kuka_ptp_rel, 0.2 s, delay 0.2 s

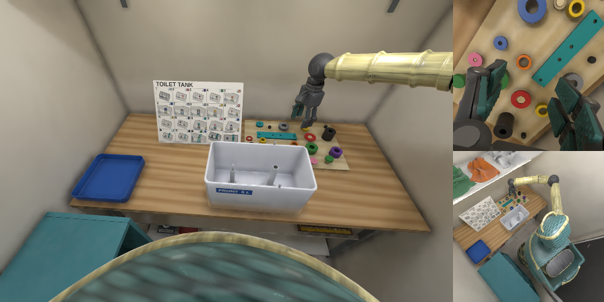R joints 111 30 58 88 110 71 -74, 836 -133 176, 0 -1 -100, 84 55 0, 66. Torso joints 678. Base. Camera 125 20 703, 63 17 -75, 26 -97 0

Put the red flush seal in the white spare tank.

PTP_REL {A1 -2.28, A2 -0.24, A3 -0.86, A4 -4.63, A5 -0.26, A6 -1.06, A7 0.29}
